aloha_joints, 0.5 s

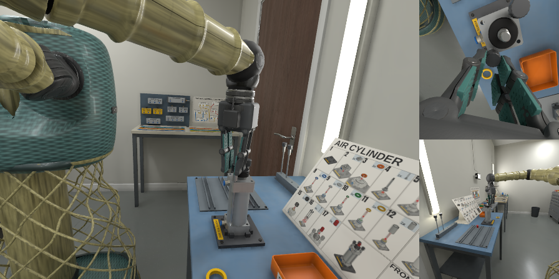R joints 127 75 53 118 97 85 -13, 603 -441 219, 0 0 -100, 80 -60 0, 20. Torso joints 713. Base. Camera 471 -862 376, 16 96 -22, 99 -15 6
[2.210, 1.314, 0.928, 2.064, 1.693, 1.485, -0.230, 0.18, 0.713, 0.000, 0.000, 0.000]

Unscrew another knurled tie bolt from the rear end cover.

[2.199, 1.287, 0.930, 2.026, 1.702, 1.469, -1.241, 0.11, 0.713, 0.000, 0.000, 0.000]
